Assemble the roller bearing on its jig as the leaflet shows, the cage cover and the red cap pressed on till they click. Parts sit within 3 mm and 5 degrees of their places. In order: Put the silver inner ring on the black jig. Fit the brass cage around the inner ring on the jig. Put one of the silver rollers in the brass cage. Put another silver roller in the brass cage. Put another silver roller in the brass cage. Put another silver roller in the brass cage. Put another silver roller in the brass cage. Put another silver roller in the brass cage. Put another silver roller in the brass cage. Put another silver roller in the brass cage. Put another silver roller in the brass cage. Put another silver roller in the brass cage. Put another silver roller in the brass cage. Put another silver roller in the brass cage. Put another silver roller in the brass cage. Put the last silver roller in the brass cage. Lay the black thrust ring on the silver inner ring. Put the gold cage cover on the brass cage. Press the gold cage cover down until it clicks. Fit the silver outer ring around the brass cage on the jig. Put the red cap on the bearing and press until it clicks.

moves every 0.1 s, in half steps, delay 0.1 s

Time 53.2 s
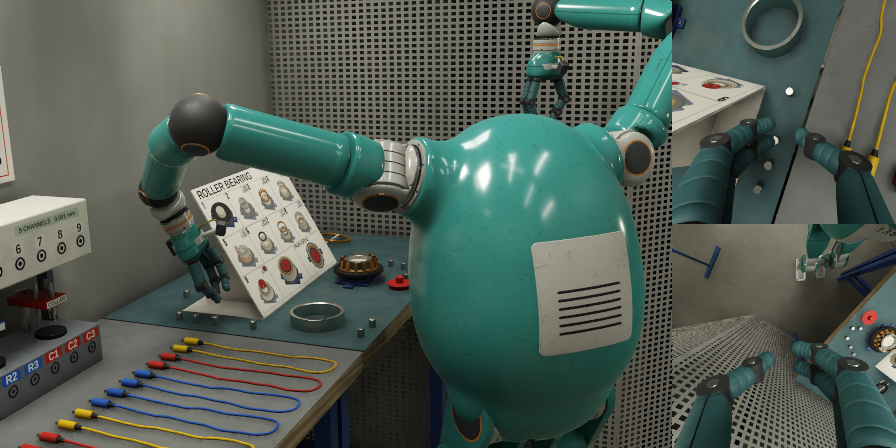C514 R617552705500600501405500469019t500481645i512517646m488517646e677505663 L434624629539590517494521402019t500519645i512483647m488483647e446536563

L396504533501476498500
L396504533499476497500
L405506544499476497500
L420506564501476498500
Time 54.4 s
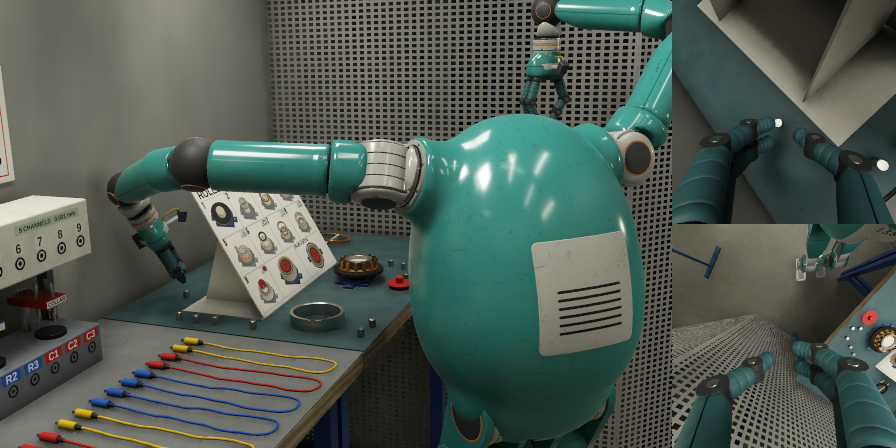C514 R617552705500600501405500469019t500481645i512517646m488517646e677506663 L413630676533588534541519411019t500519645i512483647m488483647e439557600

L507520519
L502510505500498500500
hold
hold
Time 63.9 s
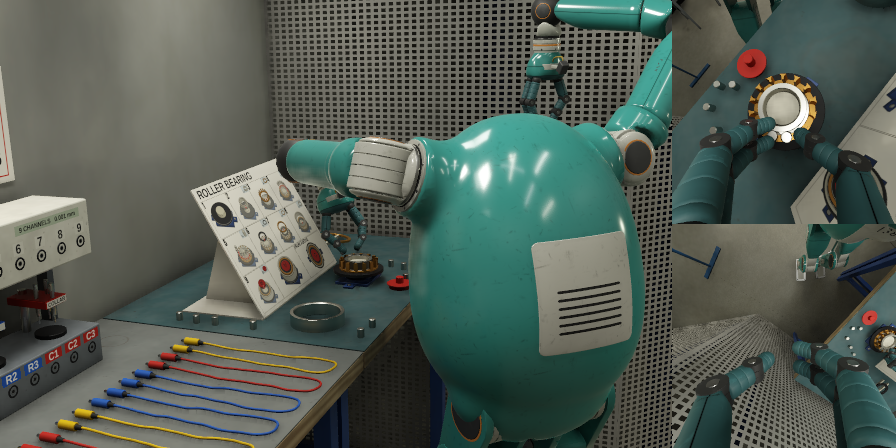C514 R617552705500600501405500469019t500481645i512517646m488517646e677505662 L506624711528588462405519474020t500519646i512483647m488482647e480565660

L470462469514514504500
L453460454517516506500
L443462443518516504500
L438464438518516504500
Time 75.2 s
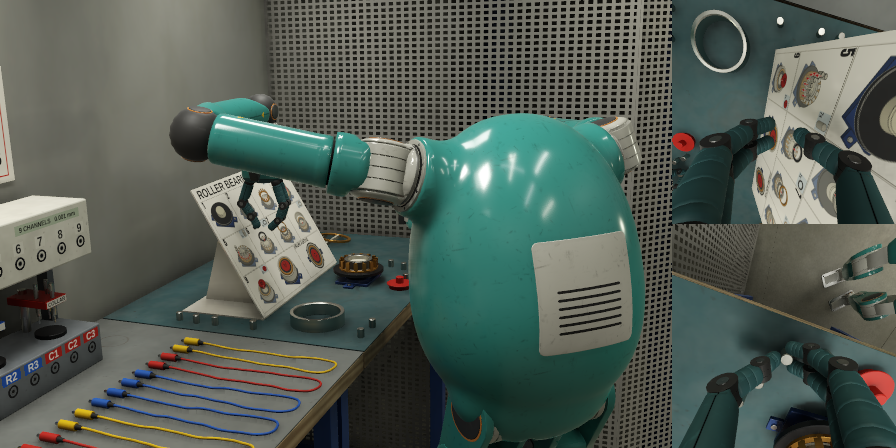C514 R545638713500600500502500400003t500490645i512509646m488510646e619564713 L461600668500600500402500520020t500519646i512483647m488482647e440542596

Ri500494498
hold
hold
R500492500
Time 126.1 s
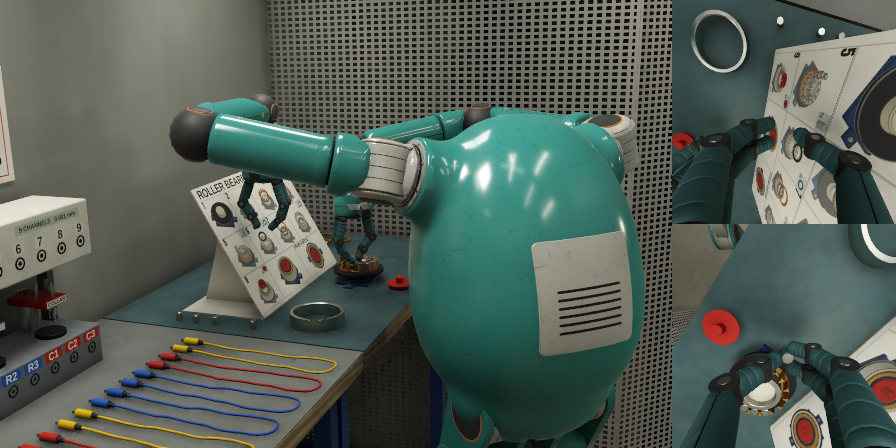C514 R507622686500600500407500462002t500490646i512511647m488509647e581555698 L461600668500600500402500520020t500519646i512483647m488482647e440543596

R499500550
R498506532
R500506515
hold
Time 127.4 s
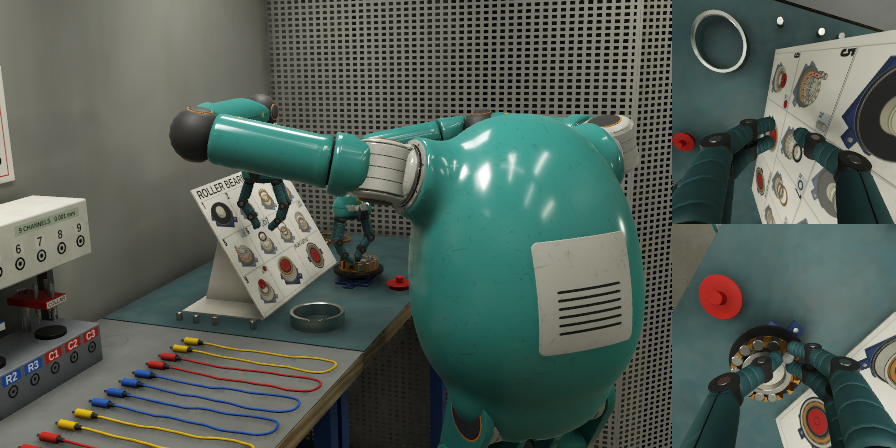C514 R507626694500600500407500463002t500490646i512511647m488509647e581558698 L461600668500600500402500520020t500519646i512483647m488482647e440543596

hold
Rt500504498i500495498m500497498
Rt500501499i500498499m500499499
Rt500499500i500501500m500501500
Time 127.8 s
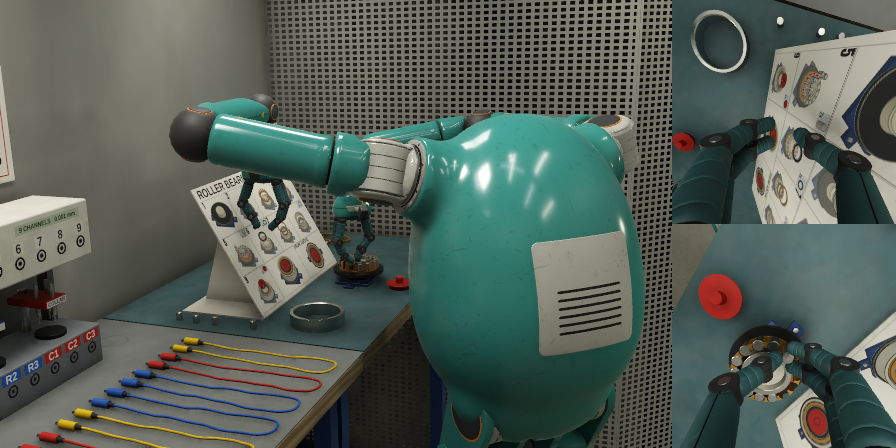C514 R507626694500600500407500463003t500490646i512511647m488509647e581558698 L461600668500600500402500520020t500519646i512483647m488482647e440543596

R500498500t500498500i500502500m500502500
Rt500497500i500504500m500504500
Rt500496500i500504500m500505500
R500500500t500493500i500507500m500508500
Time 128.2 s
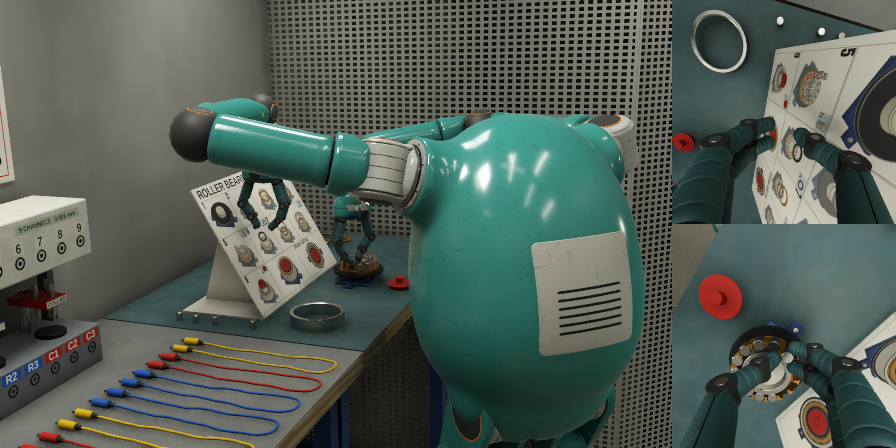C514 R507625693500600500407500463010t500486646i512515647m488512647e581558698 L461600668500600500402500520020t500519646i512483647m488482647e440543596

Ri500503500m500506500
hold
Rm500501500
hold
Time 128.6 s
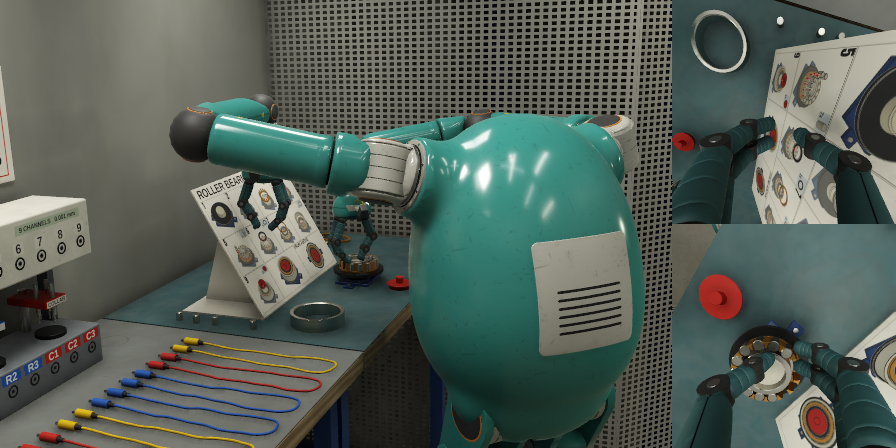C514 R507625693500600500407500463020t500481646i512518647m488518647e581558698 L461600668500600500402500520020t500519646i512483647m488482647e440543596

hold
R500490500 L513492506500510500500
R503480497t500496500i500503500m500504500 L530484512500522500500
R520468485i500504500e521472512 L551488519500526500500e505494533
R540462470500502500500e536464521 L562498524500524500500
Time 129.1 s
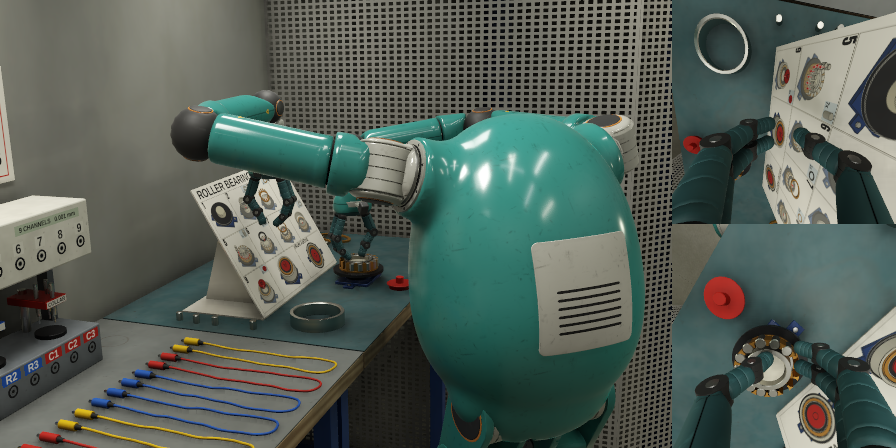C514 R509621692500600500407500463025t500478646i512520647m488521647e583555699 L467598670500600500405500532020t500519646i512483647m488482647e441542600

R560462457e549464527 L560502523500524500500
R572464445 L552506520500522500500
R576468441 L538510513500514500500
R578468441 L523512508
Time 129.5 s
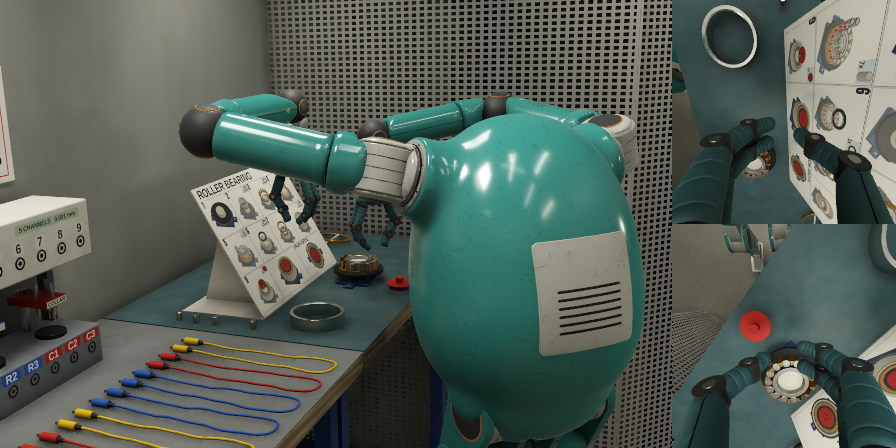C514 R524613681500600501407500463028t500477646i512522647m488522647e594548705 L478599674499600500411499546020t500519646i512483647m488482647e442543609

R578468441497502501500 L511510505
R579468440e545468512
R579470440
R576470441
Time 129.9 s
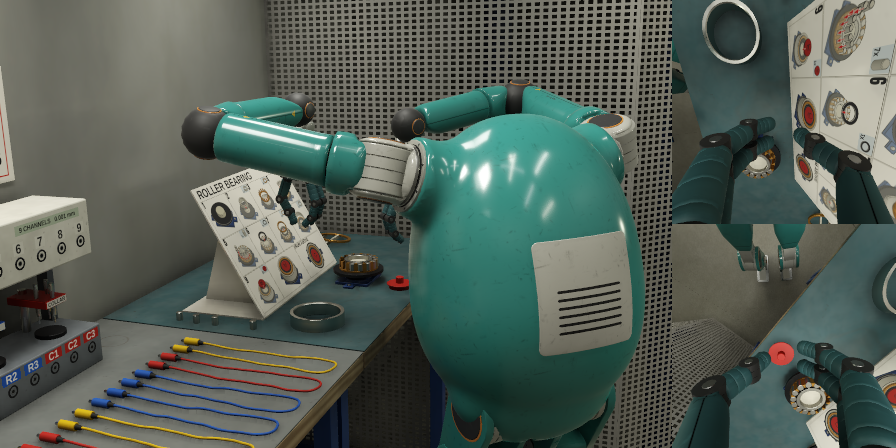C514 R541607668499600500407499464028t500477646i512522647m488522647e605541708 L480600675500600500411500546020t500519646i512483647m488482647e443544610

R575468442
R574470444
R566476449
R552484458498502499500
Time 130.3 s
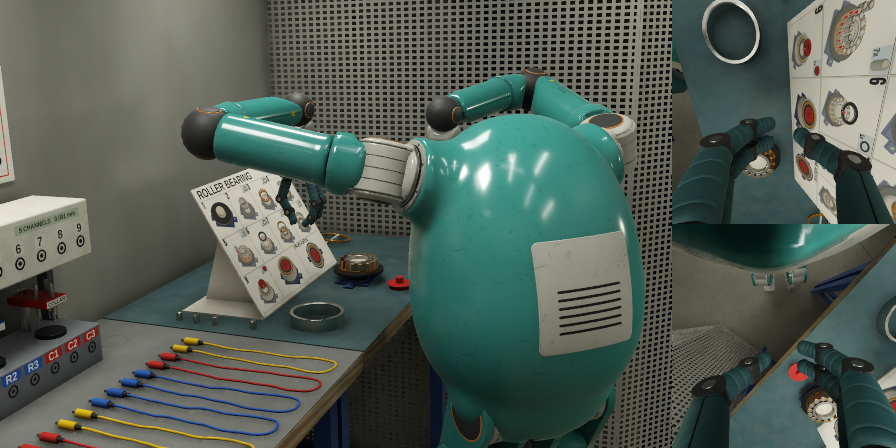C514 R557601657499600501407499464028t500477646i512522647m488522647e611536708 L480600675500600500411500546020t500519646i512483647m488482647e443544610

R531492477
hold
hold
hold
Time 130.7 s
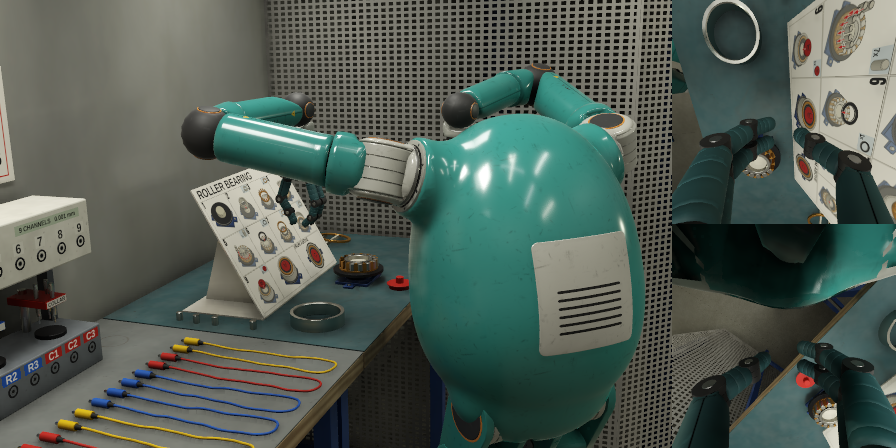C514 R561600654499600500406499465028t500477646i512522647m488522647e612534708 L480600675500600500411500546020t500519646i512483647m488482647e443544610

hold
hold
B501499503
B502498511
B505495524
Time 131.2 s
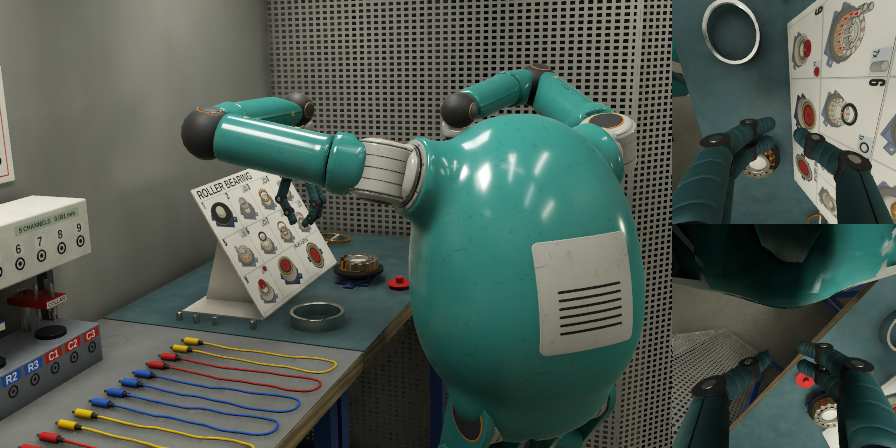C514 R561600654499600500407499464028t500477646i512522647m488522647e611534709 L479600674500600500411500545020t500519646i512483647m488482647e443544609

L500500500 B508493536
R502500501 B511491547
B513489556
B514487564
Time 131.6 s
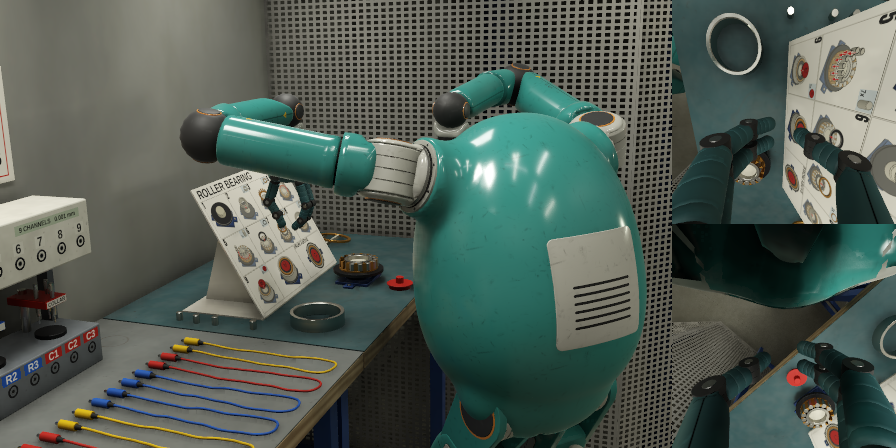C514 R556600657500600500413500451028t500477646i512522647m488522647e598534719 L472600666500600500405500533020t500519646i512483647m488482647e445544596

B515487570
B517486574
B518486576
B517486576
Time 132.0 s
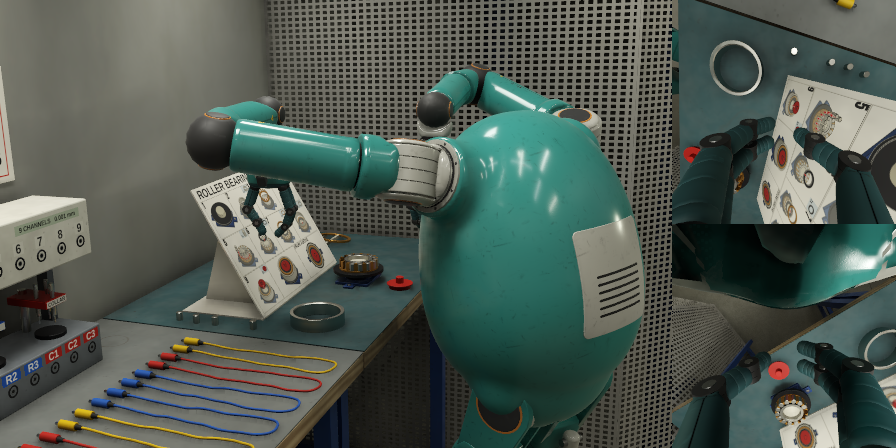C514 R547600659500600500426500433028t500477646i512522647m488522647e574534729 L463600650500600500401500511020t500519646i512483647m488482647e452544576

B516487573
B515487568
B514488562
B512490554
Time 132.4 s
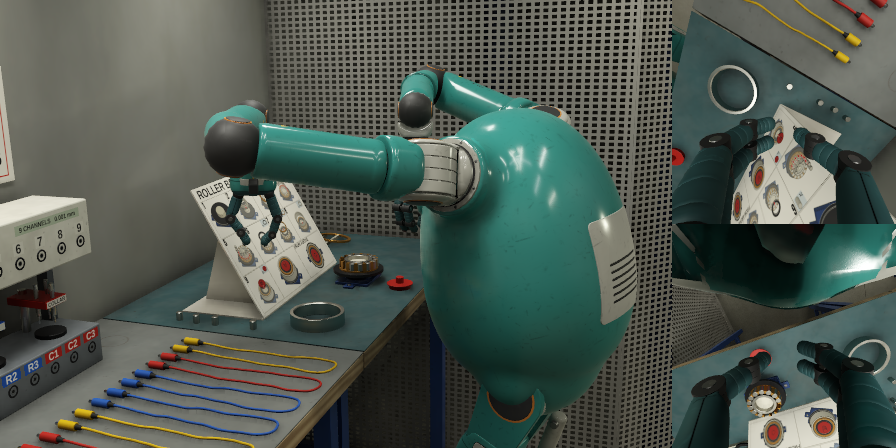C514 R537600660500600500443499418028t500477646i512522647m488522647e550534734 L458600631500600500401500488020t500519646i512483647m488482647e463544558

B510492543
B507494532
B504496520
hold
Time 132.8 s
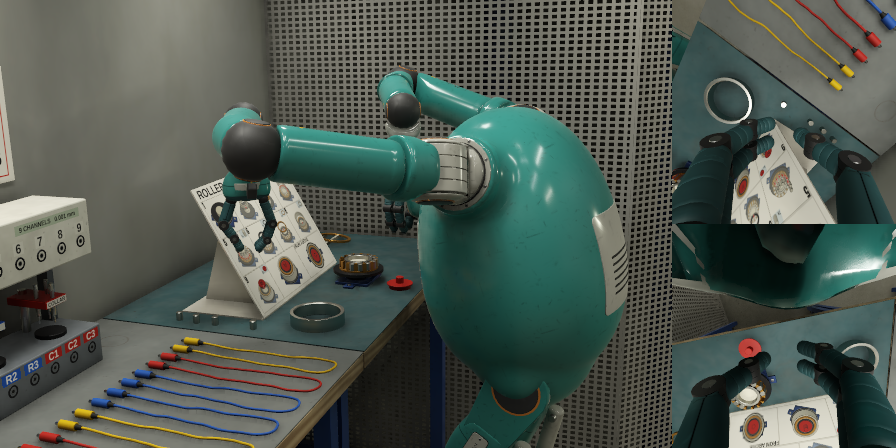C514 R534600660500600500450500413028t500477646i512522647m488522647e538534735 L457600625500600500402500479020t500519646i512483647m488482647e470544551

hold
hold
hold
hold
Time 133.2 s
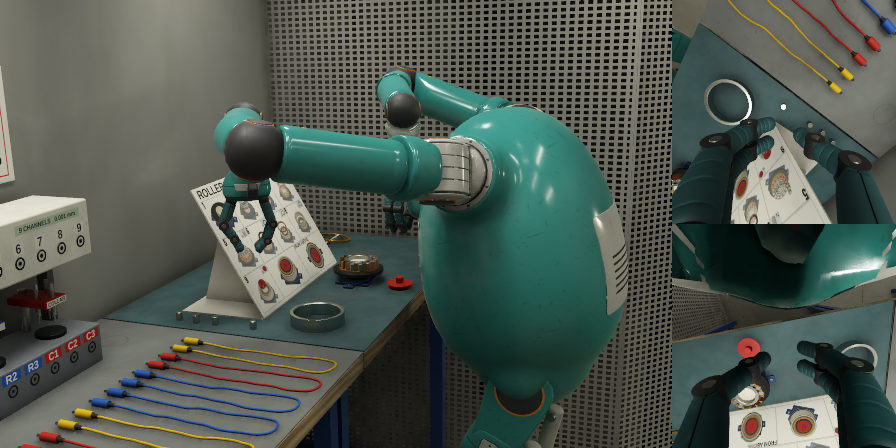C514 R534600660500600500450499413028t500477646i512522647m488522647e538534735 L457600624500600500402500479020t500519646i512483647m488482647e470544551

L480512506500484500500
L456524510500468500500
L436536514500462500500
L422542517500462500500
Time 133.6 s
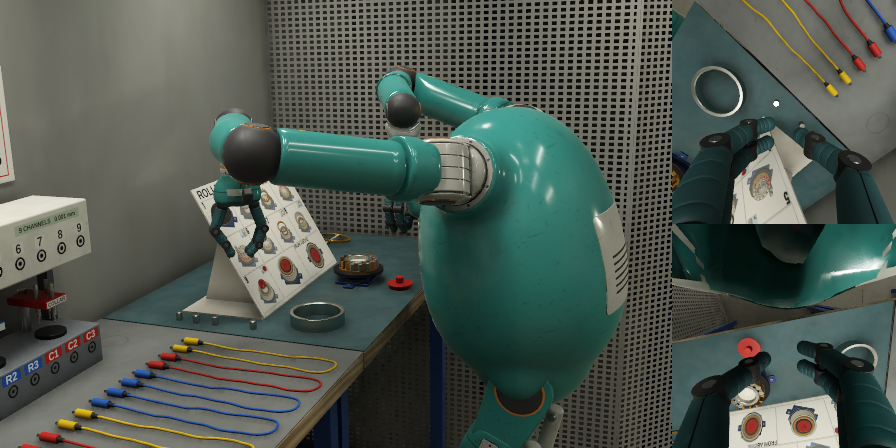C514 R534600660500600500450499413028t500477646i512522647m488522647e538534735 L449605627500600500408500461020t500519646i512483647m488482647e468547555

L414548519500462500500
L409550520501462503500
L409550520501462503500
L411550520499462502500
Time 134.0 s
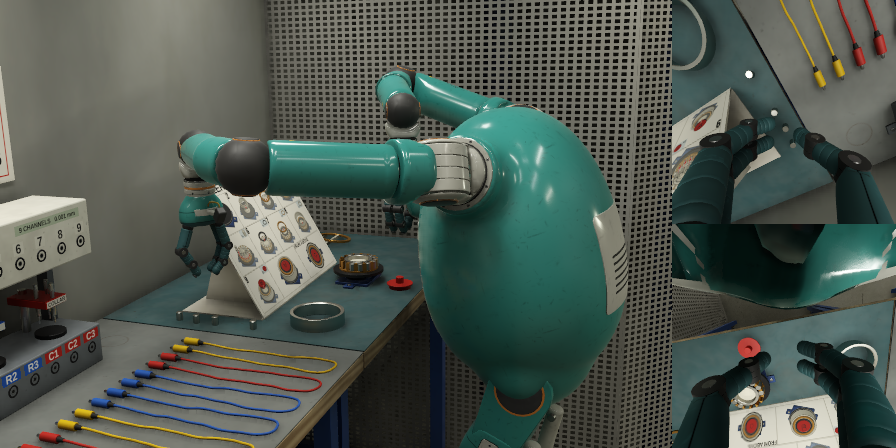C514 R534600660500600500450499413028t500477646i512522647m488522647e538534735 L429615631500600500423500436020t500519646i512483647m488482647e464553565

L416552529501462503500
L426554536501462503500
L457550544502462501500
L488542550501464503500
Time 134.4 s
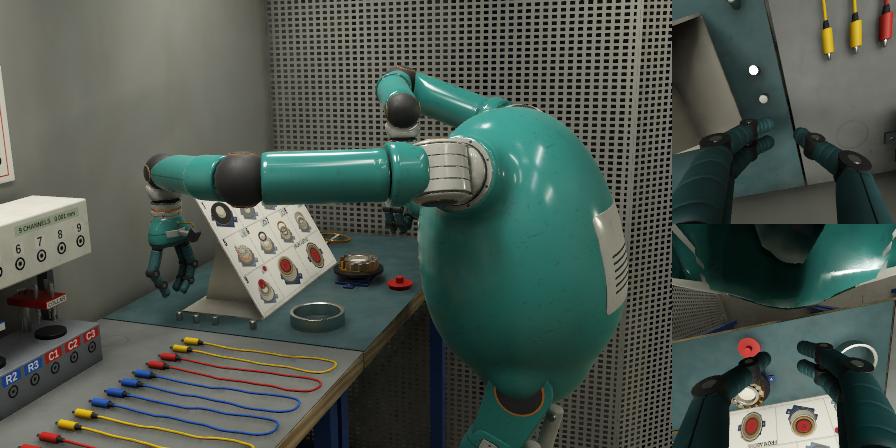C514 R534600660500600500450500413028t500477646i512522647m488522647e538534735 L415627639501600500445501417020t500519646i512483647m488482647e461561581

L503534541499478502500
L506526525
L503516512
hold
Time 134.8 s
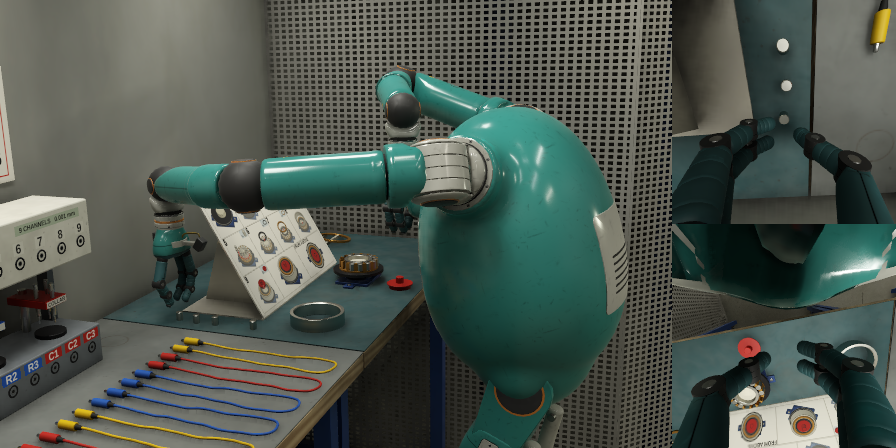C514 R534600660500600500450499413028t500477646i512522647m488522647e538534735 L415633645501600500453500412020t500519646i512483647m488482647e461564587

hold
hold
L506508492502500501500
L509516485
L506522487
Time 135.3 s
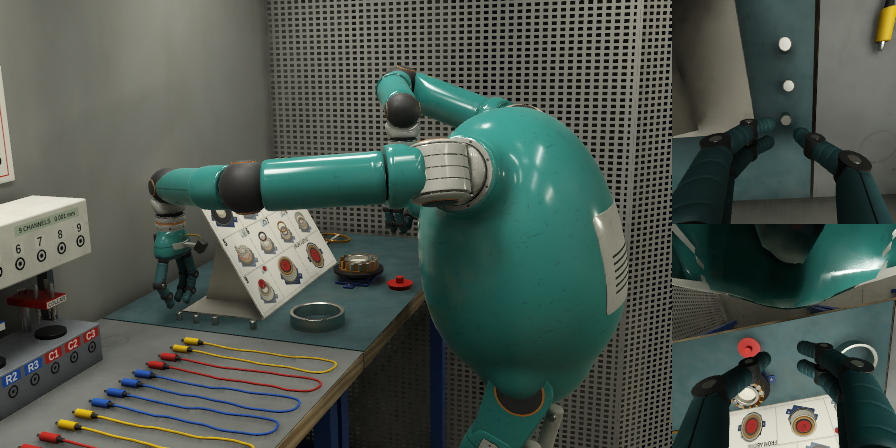C514 R534600660500600500450499413028t500477646i512522647m488522647e538534735 L417635643500600500453500412020t500519646i512483647m488482647e461565584

L502522496
L502520501
L500516500
L500508500
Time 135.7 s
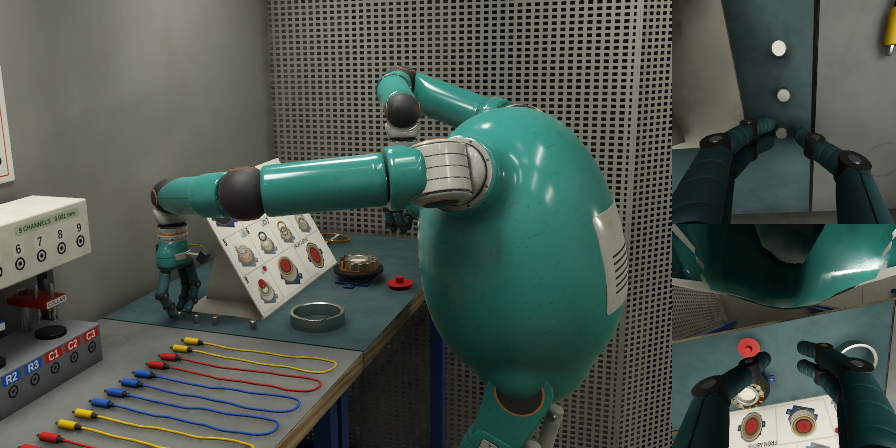C514 R534600660500600500450499413028t500477646i512522647m488522647e538534735 L417638643500600500453500412020t500519646i512483647m488482647e462567584

hold
Lt500495500i500504500m500504500
Lt500494500i500505500m500505500
Lt500494500i500505500m500505500
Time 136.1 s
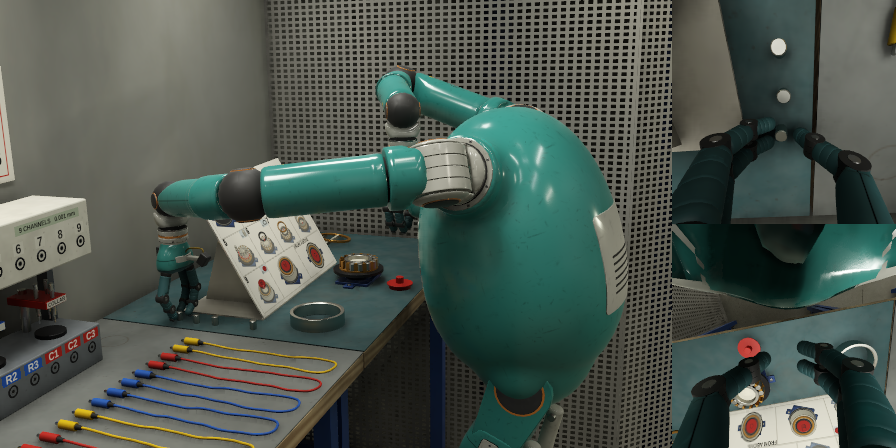C514 R534600660500600500450499413028t500477646i512522647m488522647e538534735 L417639643500600500453500412015t500517646i512484647m488484647e462567584

Lt500494500i500505500m500505500
Lt500494500i500505500m500505500
Lt500499500i500505500m500505500
Li500506500m500500499
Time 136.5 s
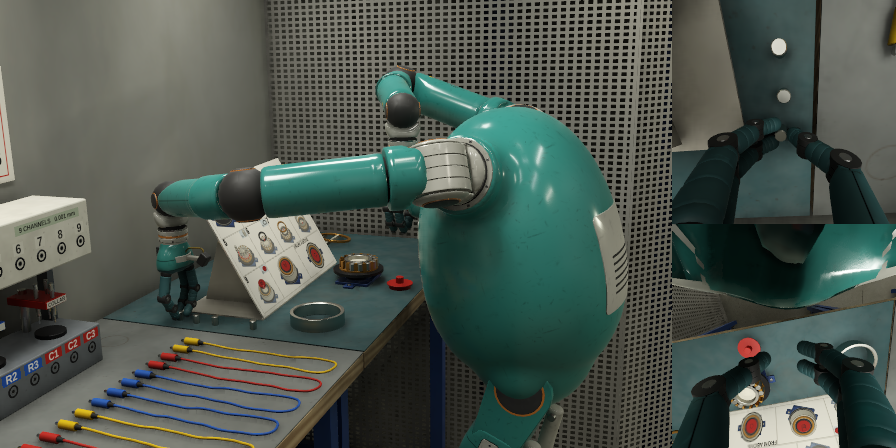C514 R534600660500600500450499413028t500477646i512522647m488522647e538534735 L417639643500600501453500412005t500511646i512490647m488488647e462567584

Lt500496498i500501499m500502499
Lt500492497i500502498m500504498
Lt500490496i500503498m500506498
Lt500492497m500507498
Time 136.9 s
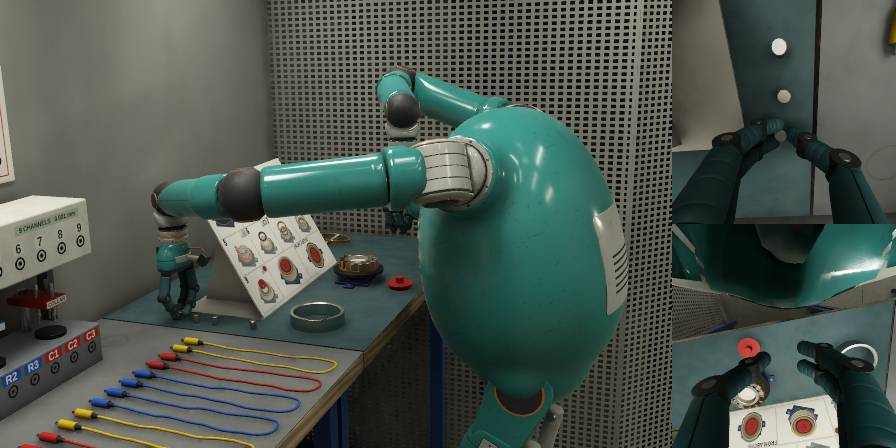C514 R534600660500600500450499413028t500477646i512522647m488522647e538534735 L417639643500600501453500412003t500510646i512491646m488488647e462567584

hold
hold
L500492500m500508497
L503482497499502502500
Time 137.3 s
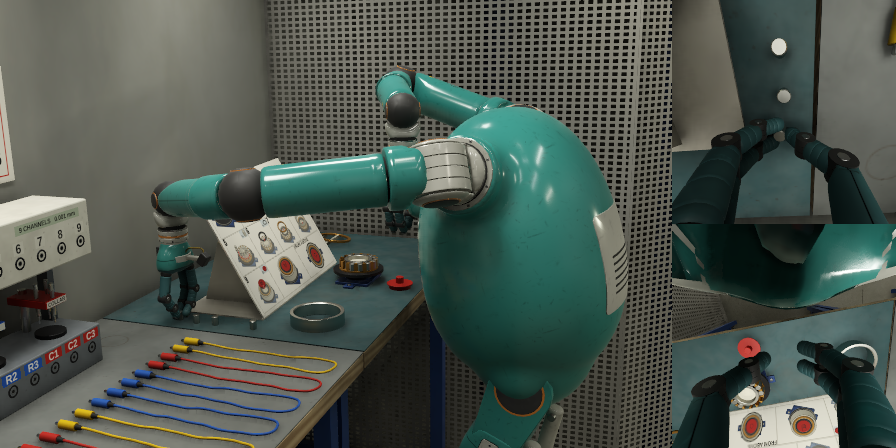C514 R534600660500600500450499413028t500477646i512522647m488522647e538534735 L417639643500600500453500412002t500509645i512492646m488488647e462567584

L519464487499512502500
L538452471500522500500
L554444459501526498500
L567444452501526498500e513454420
